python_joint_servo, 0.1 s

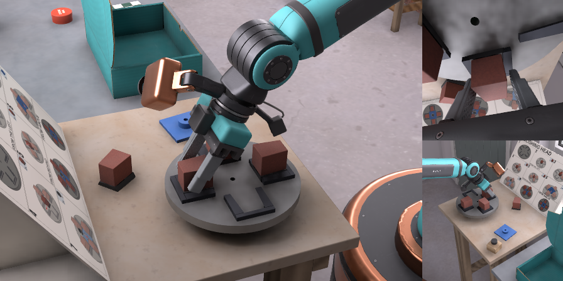R joints 11 -3 115 -5 38 8, 701 -133 77, 48 -14 -86, 27 96 -1, 50. Camera 1159 538 725, -48 -65 -58, -81 59 1
arm.servo_j([0.187, -0.052, 2.008, -0.081, 0.658, 0.138])
arm.gripper.move(0.050)

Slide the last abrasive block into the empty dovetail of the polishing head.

arm.servo_j([0.195, -0.065, 1.961, -0.060, 0.718, 0.101])
